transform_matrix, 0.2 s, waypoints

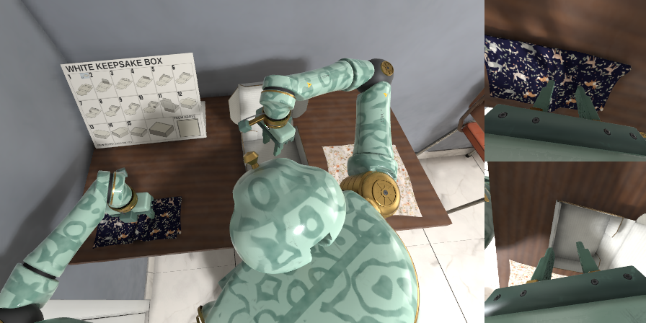R 412 -203 164, -1 0 -100, 100 -10 -1, 42. L 531 213 40, 0 0 -100, -56 -83 0, 41. Base. Camera 150 106 764, 40 -30 -87, -63 -78 -2
right matrix: 0.098 0.995 -0.006 0.412 0.995 -0.098 -0.005 -0.203 -0.005 -0.006 -1.000 0.164; gripper: 0.042
left matrix: 0.830 -0.557 -0.004 0.531 -0.557 -0.830 0.000 0.213 -0.003 0.002 -1.000 0.040; gripper: 0.041
base: 0.000 0.000 0.000

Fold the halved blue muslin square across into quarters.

right matrix: 0.102 0.995 -0.004 0.413 0.995 -0.102 -0.002 -0.203 -0.002 -0.004 -1.000 0.164
left matrix: 0.831 -0.556 0.002 0.503 -0.556 -0.831 0.000 0.178 0.002 -0.001 -1.000 0.050; gripper: 0.045
